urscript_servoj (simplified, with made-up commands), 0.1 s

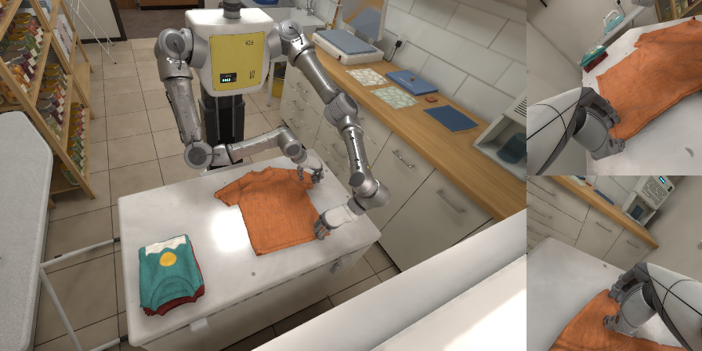R joints 42 9 -63 101 34 -67 13, 505 183 28, 1 3 -100, 34 94 3, 33, tips 15 26 134, 25 75 135, 7 75 135, -11 76 132. L joints 65 24 -52 44 101 -72 -75, 751 106 28, 0 -3 -100, 7 100 -3, 27, tips 15 -29 134, 25 -72 135, 7 -72 135, -11 -73 131. Torso joints 786. Base. Camera 1050 -355 829, -58 33 -74, 41 91 9
right: servoj([0.7363, 0.1580, -1.0929, 1.7559, 0.5990, -1.1683, 0.2267])
right: rq_move(175)
right: set_thumb([0.015, 0.026, 0.134])
right: set_index([0.025, 0.075, 0.135])
right: set_middle([0.007, 0.075, 0.135])
right: set_ring([-0.011, 0.076, 0.132])
left: servoj([1.1353, 0.4137, -0.9140, 0.7616, 1.7633, -1.2517, -1.3088])
left: rq_move(188)
left: set_thumb([0.015, -0.029, 0.134])
left: set_index([0.025, -0.072, 0.135])
left: set_middle([0.007, -0.072, 0.135])
left: set_ring([-0.011, -0.073, 0.131])
set_torso([0.786])
set_base([0.000, 0.000, 0.0000])

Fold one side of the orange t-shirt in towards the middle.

right: servoj([0.7349, 0.1590, -1.0933, 1.7547, 0.5990, -1.1656, 0.2252])
right: set_thumb([0.015, 0.027, 0.134])
right: set_index([0.025, 0.074, 0.135])
left: servoj([1.1379, 0.4057, -0.9127, 0.7447, 1.7630, -1.2527, -1.3184])
left: set_index([0.025, -0.073, 0.135])
left: set_ring([-0.011, -0.073, 0.132])
set_base([0.000, 0.000, 0.0001])
